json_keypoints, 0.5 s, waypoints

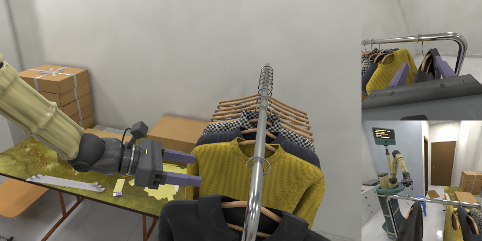R 459 -364 1353, 40 -88 -24, -91 -41 -1, 70. Camera 0 -475 1696, 86 26 -43, 31 -95 3
{"arm": {"points": [410.9, -258.3, 1381.3, 500.1, -345.8, 1352.9, 418.4, -382.8, 1352.2]}}

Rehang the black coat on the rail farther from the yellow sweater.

{"done": true}
